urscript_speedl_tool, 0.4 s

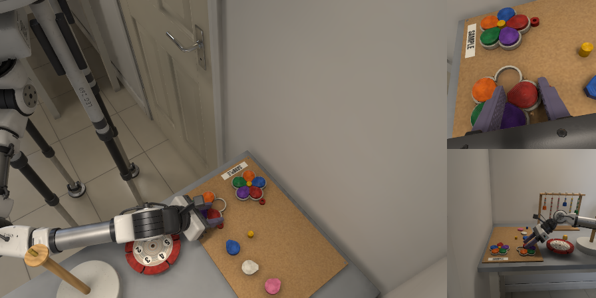R -46 841 399, 61 67 43, 58 0 -81, 46. Base. Camera 867, -2 81 59, 100 2 0

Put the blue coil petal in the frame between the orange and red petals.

speedl(in_tool([0.054, 0.033, -0.052, -0.37, 0.00, 0.33]), a=5)
rq_move(140)
set_base([0.000, 0.000, 0.000])
